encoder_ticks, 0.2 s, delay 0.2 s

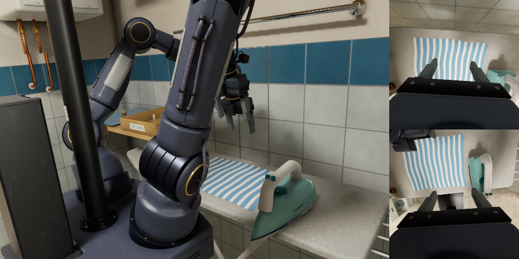R joints -7 8 29 110 -31 67 46, 381 -105 1161, 23 0 -97, 1 -100 0, 85. L joints -36 46 -11 80 -22 53 40, 555 -6 1063, 27 1 -96, 1 -100 0, 81. Torso joints 587. Base. Camera -267 -612 1354, 67 70 -27, 71 -70 -8
1969,2138,2374,3301,1700,2805,2570,85,1638,2566,1926,2954,1793,2646,2504,81,587,0,0,2048

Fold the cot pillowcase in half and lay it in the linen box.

1871,2271,2367,3339,1552,2695,2791,85,1666,2638,1893,2969,1757,2499,2524,76,587,0,0,2048
